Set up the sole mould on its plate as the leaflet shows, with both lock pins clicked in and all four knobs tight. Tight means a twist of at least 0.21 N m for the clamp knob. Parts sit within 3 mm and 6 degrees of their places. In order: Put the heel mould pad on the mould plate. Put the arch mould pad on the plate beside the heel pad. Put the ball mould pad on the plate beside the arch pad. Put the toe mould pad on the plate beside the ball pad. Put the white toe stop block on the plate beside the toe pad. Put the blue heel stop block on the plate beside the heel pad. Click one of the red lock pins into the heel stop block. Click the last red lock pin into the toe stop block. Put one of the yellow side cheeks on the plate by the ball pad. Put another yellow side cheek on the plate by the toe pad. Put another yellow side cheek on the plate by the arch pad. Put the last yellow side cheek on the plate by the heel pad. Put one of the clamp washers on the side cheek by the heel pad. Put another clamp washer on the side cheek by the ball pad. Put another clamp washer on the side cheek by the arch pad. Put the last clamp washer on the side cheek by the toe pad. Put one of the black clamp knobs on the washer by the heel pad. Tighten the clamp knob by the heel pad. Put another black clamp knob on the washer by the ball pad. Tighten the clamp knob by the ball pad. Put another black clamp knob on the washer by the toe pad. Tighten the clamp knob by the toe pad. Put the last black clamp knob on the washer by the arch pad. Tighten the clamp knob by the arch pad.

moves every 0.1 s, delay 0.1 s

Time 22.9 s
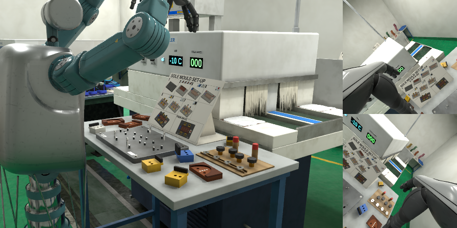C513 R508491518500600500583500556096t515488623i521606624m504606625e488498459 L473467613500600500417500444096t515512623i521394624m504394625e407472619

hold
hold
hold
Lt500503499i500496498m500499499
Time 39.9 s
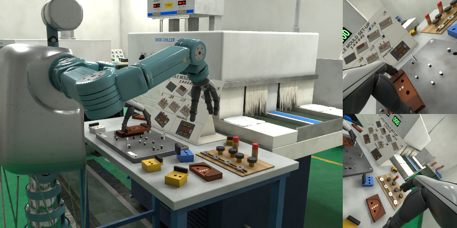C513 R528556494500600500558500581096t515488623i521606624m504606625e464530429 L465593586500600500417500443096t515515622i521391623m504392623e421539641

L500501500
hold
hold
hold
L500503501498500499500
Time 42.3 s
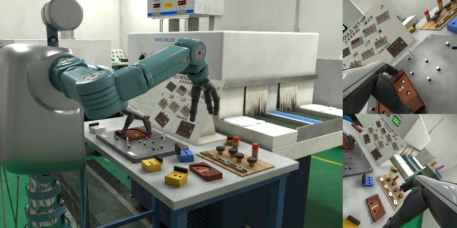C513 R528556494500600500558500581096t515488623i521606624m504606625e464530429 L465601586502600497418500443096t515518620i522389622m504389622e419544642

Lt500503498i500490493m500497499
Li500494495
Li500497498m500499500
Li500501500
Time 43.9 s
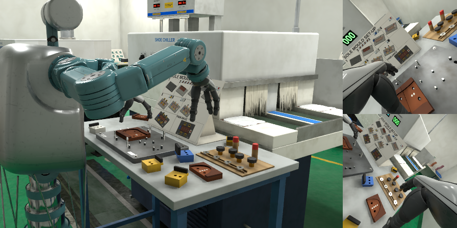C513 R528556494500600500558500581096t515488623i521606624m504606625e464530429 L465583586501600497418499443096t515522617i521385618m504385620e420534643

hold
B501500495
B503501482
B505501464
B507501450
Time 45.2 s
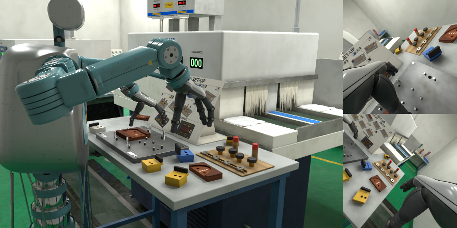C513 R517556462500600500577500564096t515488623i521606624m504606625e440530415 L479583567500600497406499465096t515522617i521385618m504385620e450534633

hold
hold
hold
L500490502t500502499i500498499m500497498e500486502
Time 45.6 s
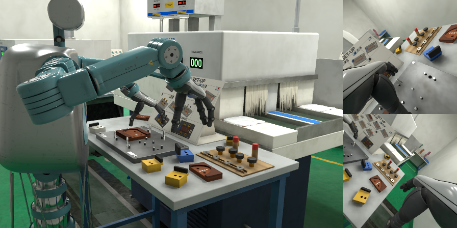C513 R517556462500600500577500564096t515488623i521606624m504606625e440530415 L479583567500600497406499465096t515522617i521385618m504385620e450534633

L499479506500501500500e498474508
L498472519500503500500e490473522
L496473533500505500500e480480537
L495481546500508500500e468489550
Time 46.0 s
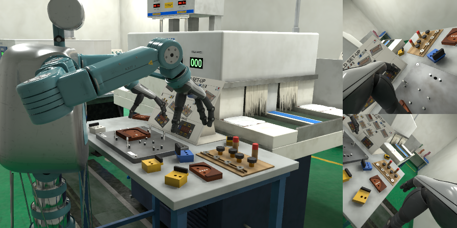C513 R517556462500600500577500564096t515488623i521606624m504606625e440530415 L478573575501600497405500469096t515523617i521383618m504382618e445525642

L493491553501510500500e457496556
L493497555501511500500e449506555
L493499555500511500500
L494501556500511500500
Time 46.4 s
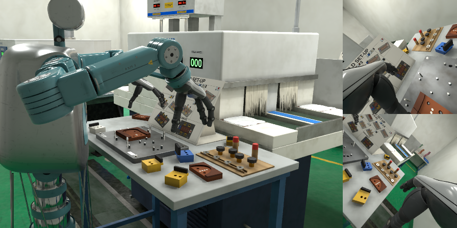C513 R517556462500600500577500564096t515488623i521606624m504606625e440530415 L475571597501600497401500484096t515523617i521383618m504382618e424526664

L494500556501511500500
L493500556501510500500
L493500556500510500500
L494500556500511500500
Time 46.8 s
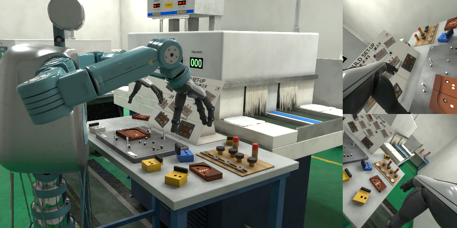C513 R517556462500600500577500564096t515488623i521606624m504606625e440530415 L471571621500600497400500500096t515523617i521383618m504382618e396528676

L494500556501511500500
L494500556501511500500
L493500556501511500500
L493500556501511500500
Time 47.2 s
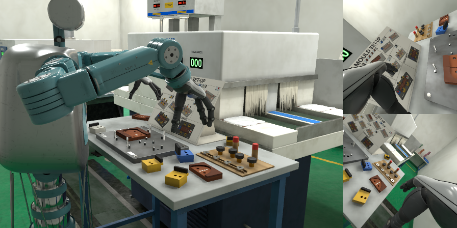C513 R517556462500600500577500564096t515488623i521606624m504606625e440530415 L468571645500600498401500516096t515523617i521383618m504382618e377528677

L493500556501511500500
L494501556501511500500
L494501556501511500500
L494503555501511500500
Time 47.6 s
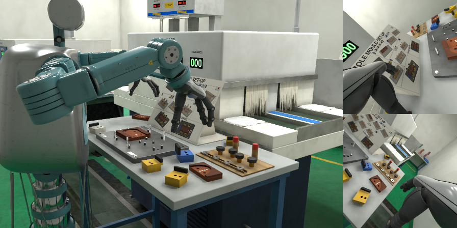C513 R517556462500600500577500564096t515488623i521606624m504606625e440530415 L465571669500600498405501531096t515523617i521383618m504382618e372528677

L493508553501511500500
L494520547502511500500e510501501
L496533539502509500500
L498540526501506500500
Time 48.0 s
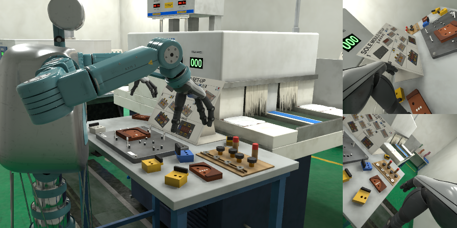C513 R517556462500600500577500564096t515488623i521606624m504606625e440530415 L462579689500600499411501545096t515523617i521383618m504382618e376529677

L498542514501504500500
L499533505
L500522501
L500511500
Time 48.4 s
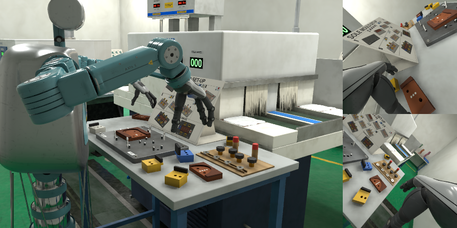C513 R517556462500600500577500564096t515488623i521606624m504606625e440530415 L461593692500600500412500548096t515523617i521383618m504382618e379533677

hold
hold
hold
L499504500
L499510500
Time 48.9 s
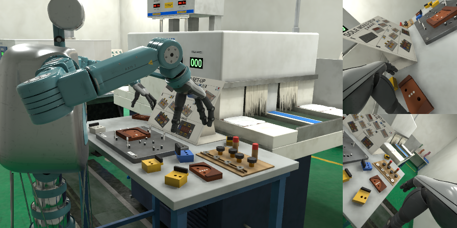C513 R517556462500600500577500564096t515488623i521606624m504606625e440530415 L461594692500600500412500548096t515523617i521383618m504382618e379533677

L498516500
L499520499
L499520500
L500518500t500499501i500502502m500503502
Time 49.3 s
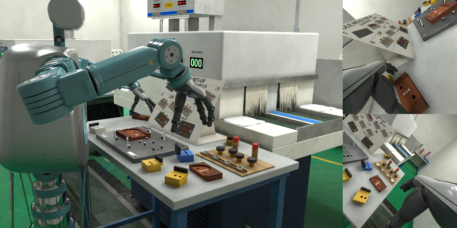C513 R517556462500600500577500564096t515488623i521606624m504606625e440530415 L461602692500600500412500548096t515523617i521383618m504382618e380535677

L500513500t500492505i500508505m500508505
L500509500t500488507i500512507m500512507
L500504500i500514506m500512505
Lt500491504i500502501m500512503
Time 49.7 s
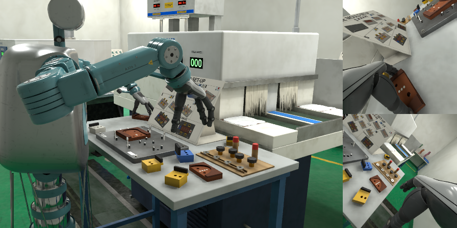C513 R517556462500600500577500564096t515488623i521606624m504606625e440530415 L461606692501600500412500548096t515517621i521390622m504392625e381537677

Lt501494502i500504501m500499499
Lt501489504i500505502
Lt501485504i499508503m500500499
Lm500503500
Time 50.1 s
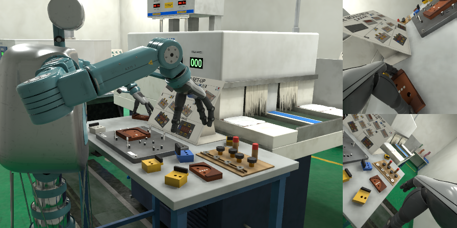C513 R517556462500600500577500564096t515488623i521606624m504606625e440530415 L461606692500600500412500548096t515515622i521389622m504391624e381536677

L500500500t501488503i499510503
L500491500
L500479500
L500464500
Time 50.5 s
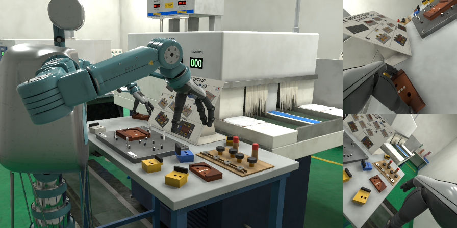C513 R517556462500600500577500564096t515488623i521606624m504606625e440530415 L461602692500600500412500548096t515514622i521391622m504392624e379535677

L500455498
L501450494500501500500
L502452486500504500500e496486501
L503465470500511500500t499489503i500508503
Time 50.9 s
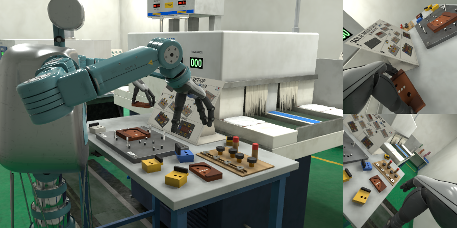C513 R517556462500600500577500564096t515488623i521606624m504606625e440530415 L461582689500600501414500550096t515514622i521391622m504392624e376530677

L504481455499518501500
L504493447499524501500
L505497445500527500500
L505499445500528500500
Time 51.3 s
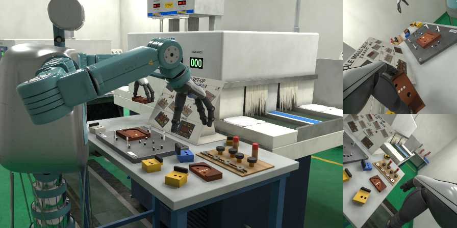C513 R517556462500600500577500564096t515488623i521606624m504606625e440530415 L463577669500600501434500575096t514515622i521390623m504392624e380529677

L504500445499529500500
L504500445499529500500e527500498
L504500445499529500500e532499496
L505499445500528500500
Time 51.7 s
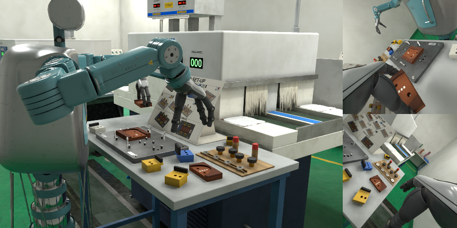C513 R517556462500600500577500564096t515488623i521606624m504606625e440530415 L466577645500600500471500596096t514515622i521390623m504392624e392530677

L505500445500528500500
L504500445499528500500
L504500445499528501500e546502483
L504500445500528501500e547500479
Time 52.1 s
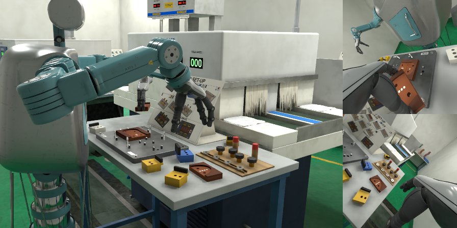C513 R517556462500600500577500564096t515488623i521606624m504606625e440530415 L468577622500600500512500599096t514515622i521390623m504392624e409531672

L505499445500529500500e548500474
L505499445499529500500e548501469
L505500445499528500500t501490503m501504501e547502464
L504502446500528500500e545502459
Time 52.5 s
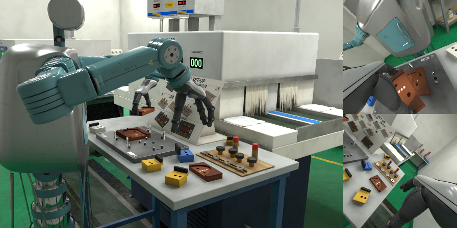C513 R517556462500600500577500564096t515488623i521606624m504606625e440530415 L470577599499600500552500585096t514515622i521390623m504392624e430532659

L504505447500527499500e542503454
L504514451500525499500e535506454
L503525458500521500500
L502529473500513500500
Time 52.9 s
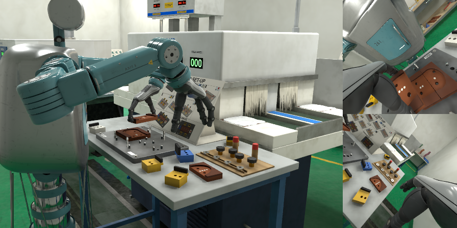C513 R517556462500600500577500564096t515488623i521606624m504606625e440530415 L472583578499600500579500561096t515515622i521391623m504392624e446535640

L501527487499506499500
L500520496
L500513500
L500508500
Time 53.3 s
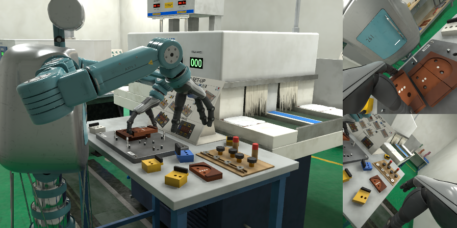C513 R517556462500600500577500564096t515488623i521606624m504606625e440530415 L473592575500600500583500556096t515515622i522391623m504393624e447540636

L500505500
L500502500
hold
hold
hold
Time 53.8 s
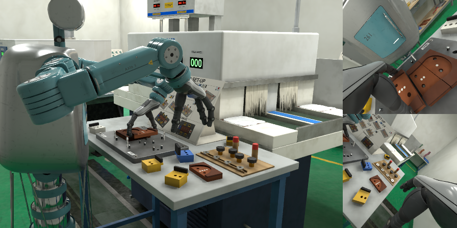C513 R517556462500600500577500564096t515488623i521606624m504606625e440530415 L473594574500600500583500556096t515515622i522391623m504393624e447541636

hold
L500503500503500502500
L500507499505500504500
L500509499
L500508500
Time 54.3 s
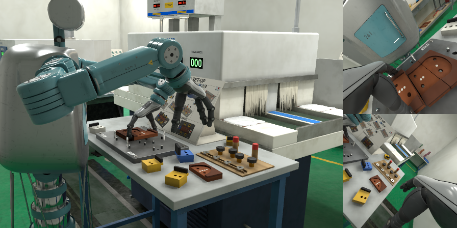C513 R517556462500600500577500564096t515488623i521606624m504606625e440530415 L473596574497600504583501556096t515515622i522391623m504393624e448541633

L500507500
L500507500
L500507500
L500506500
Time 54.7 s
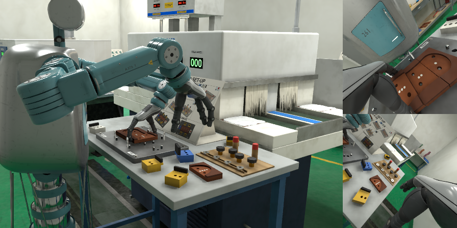C513 R517556462500600500577500564096t515488623i521606624m504606625e440530415 L473599575497600504583501556096t515515622i522391623m504393624e448543633

L500505500e501499498
L500503500
L500501500
hold
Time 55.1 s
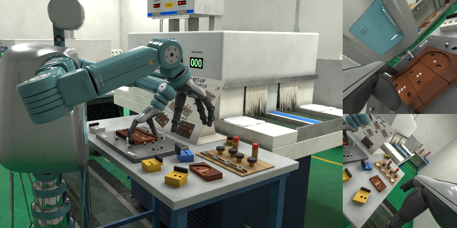C513 R517556462500600500577500564096t515488623i521606624m504606625e440530415 L473601575497600504583501556096t515515622i522391623m504393624e448543633

hold
Rt500499500i500502500
Rt500493497i500508496m500504498
Rt500485492i500518489m500513492
Rt502480487i500522485m500520487
Rt501482486m500519486
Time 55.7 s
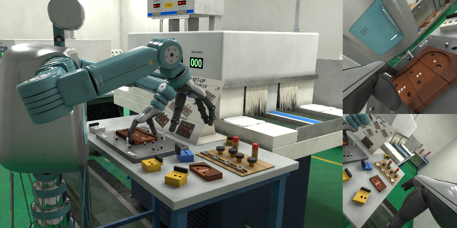C513 R517556462500600500577500564096t515475616i521620616m504617619e440530415 L473601575497600504583501556096t515515622i522391623m504393624e448543633

Rt503489490i500510491m500513490
Rt499495494m500506494
hold
Rt498499499
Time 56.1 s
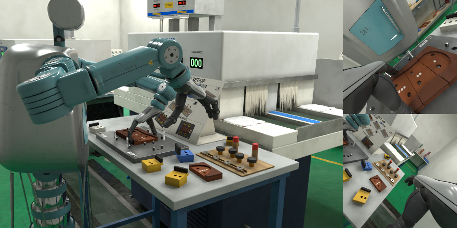C513 R517556462500600500577500564096t516464606i521630608m504630608e440530415 L473601575497600504583501556096t515515622i522391623m504393624e448543633

Ri500500499 L500501500t501495501i500503501m500502500
Lt501500500i500501500m500500501
Lt500501499i500499499m500499499
Lt500502499i500498499m500498499
Lt500502499i500497499m500497498
Lt500503498i500497498m500497498
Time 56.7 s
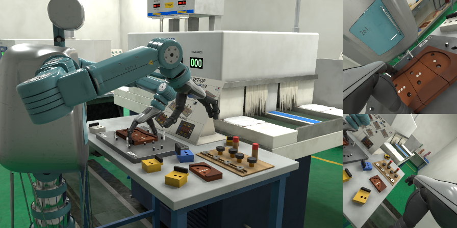C513 R517556462500600500577500564096t515464606i521630607m504630608e440530415 L473601575497600504583501556096t515517621i522389622m504391623e448543633

Lt500504497i500496497m500495497
hold
hold
Li499500500m500498500
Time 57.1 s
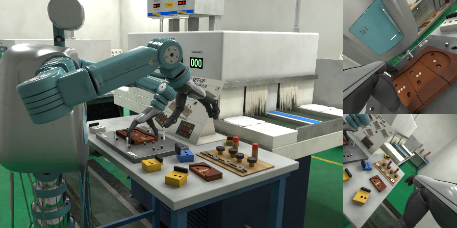C513 R517556462500600500577500564096t515464606i521630607m504630608e440530415 L473601575497600504583501556096t515521618i522385619m504386620e448543633

L500495500m500499500
L500485500
L500473500
L500463500
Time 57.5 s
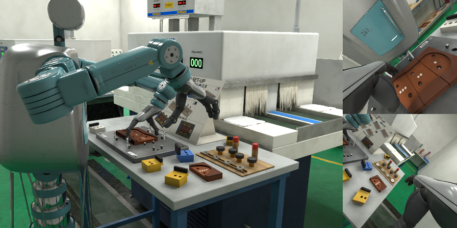C513 R517556462500600500577500564096t515464606i521630607m504630608e440530415 L473597575497600504583500556096t515522617i521385619m504385620e448540634

L500454500e503474503
L500450500
L496453507500498501500
L487461519500495501500
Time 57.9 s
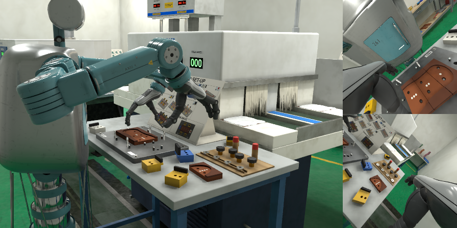C513 R517556462500600500577500564096t515464606i521630607m504630608e440530415 L473577575497600504582500557096t515522617i521385619m504385620e449530636

L479473532500489500500
L474486540501484500500e466492550
L472495544501481500500e457495552
L471499545500479500500e449499551
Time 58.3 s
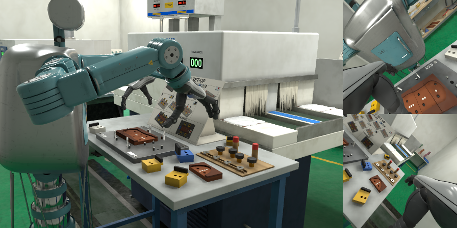C513 R517556462500600500577500564096t515464606i521630607m504630608e440530415 L463568589497600504571499570096t515522617i521385619m504385620e435526655

R501503503500499500500t500505505i500495505m500495505 L471500545500479500500e445502546
R503508510500496500500t500511509i500489509m500489509 L471501545500479500500e440502540
R507514517500489500500t500512509i500488510m500488510 L472500544500479500500e436501534
R509519523500479500500t500509507i500494504m500495504 L471500544500479500500e433500527
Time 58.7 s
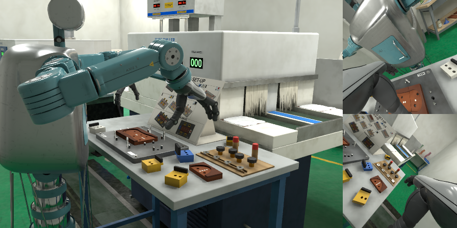C513 R518558465500600500574500568096t515470612i521623613m504624614e442529415 L451567607497600503546499589096t515522617i521385619m504385620e409527672

R510523527500472500500i500498501m500498501 L471501544500479500500e431500520
R511524529500468500500t500501500i500496502m500498500 L472500545500479500500
R511525530500467500500t500494496i500499502m500498502 L471500545500479499500
R512525530500467499500t500499499i500498502m500498502 L471500545500479499500
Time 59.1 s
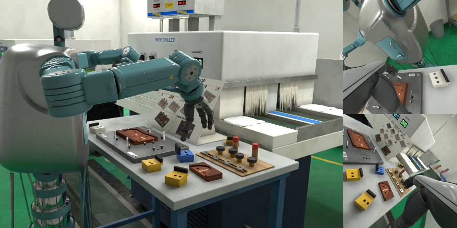C513 R522568476499600500540500592096t515476617i521617617m504619617e456526421 L438567626498600502516499599096t515522617i521385619m504385620e379527677

R512525530500467499500t500504502i500498501m500499501 L471500544500480500500
R511525530500467500500t500517507i500489504m500494501 L472500544500480500500
R511525530500467500500t500501501i500501500m500499500 L472500545500479499500
R511525529500466499500i500503499m500501500 L471500545500479499500e451501482
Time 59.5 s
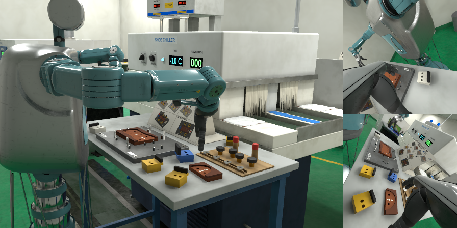C513 R527579489499600500492500600096t515483619i521611620m504615619e473526433 L425567644499600500485500599096t515522617i521385619m504385620e353526672

R511525528500470499500 L471501544500481500500e461501482
R510525526500476500500 L472502542500485500500e470500484
R508523520500485500500 L477506535500490500500
R504519511500493499500e511504516 L484511524
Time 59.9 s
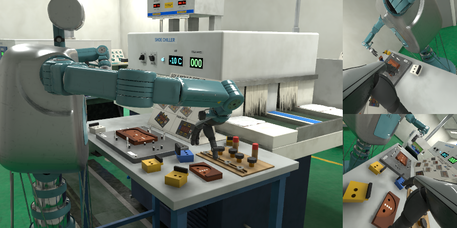C513 R531589501499600500454499589096t515476617i521617618m504617619e486530448 L413568662500600499461501592096t515522617i521385619m504385620e339526665

R502512504 L491511513
R501505500 L497506505
R500502500
hold
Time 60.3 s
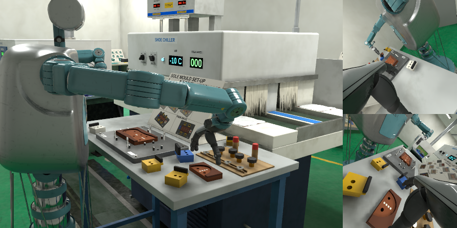C513 R532594503500600500451500587096t515476617i521617618m504617619e487531450 L409572667500600499459501591096t515522617i521385619m504385620e339526664

hold
R500504499
R500510499
R500516500
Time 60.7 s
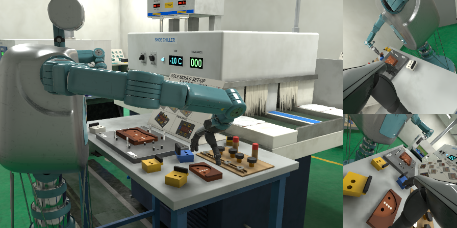C513 R532595502500600500451500587096t515476617i521617618m504617619e487532450 L410572667500600500459500591096t515522617i521385619m504385620e339526664

R500520500
R500520500
R500518500t500502501i500496502m500498502
R500513500t500509505i500490506m500492505
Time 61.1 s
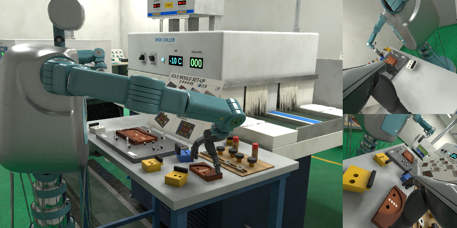C513 R532603502500600500451500587096t515476617i521617618m504617619e488535452 L410572667500600500459500591096t515522617i521385619m504385620e339526664

R500509500t500512507i500487507m500488507
Ri500487506m500487505
Rt500507503i500497501m500489502
Ri500495502m500502499
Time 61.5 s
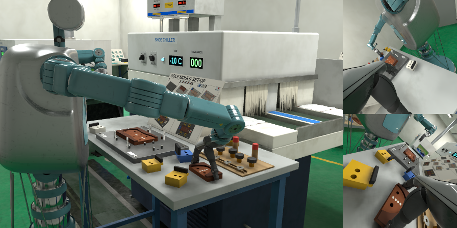C513 R531606503500600500451500587096t515482621i521609623m504606625e488536452 L409572667500600500459500591096t515522617i521385619m504385620e339526664

Rt500512504i500494502m500502499
Rt500515504i499491503m500500499
Rm500498500
R500500500m500497500
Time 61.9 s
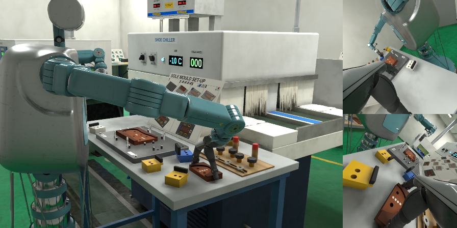C513 R532606502500600500451500587096t515485622i521610623m504608624e488536452 L410572667500600500459500591096t515522617i521385619m504385620e339526664

R500491500t501512503i500490503
R500479500
R498465503500501500500e497483493
R494459507500504500500e496479490
